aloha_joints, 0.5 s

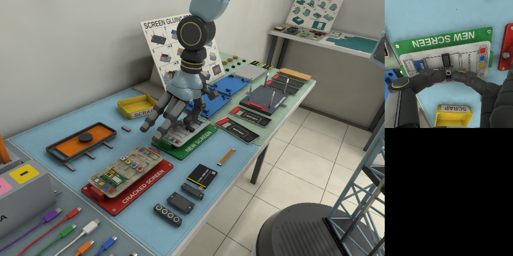R joints 10 52 -2 108 15 17 -65, 677 -116 841, 6 4 -100, 77 64 7, 9, tips 0 -17 158, 30 125 157, 0 15 160, -30 122 160. Torso joints 624. Camera 740 554 1285, -12 -82 -56, -99 7 10
[0.180, 0.908, -0.035, 1.894, 0.263, 0.304, -1.142, 0.06, 0.000, -0.017, 0.158, 0.030, 0.125, 0.157, 0.000, 0.015, 0.160, -0.030, 0.122, 0.160, 0.624]

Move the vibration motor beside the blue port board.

[0.180, 0.909, -0.034, 1.893, 0.263, 0.302, -1.142, 0.00, 0.000, -0.013, 0.158, 0.030, 0.125, 0.157, 0.000, 0.010, 0.160, -0.030, 0.125, 0.157, 0.624]
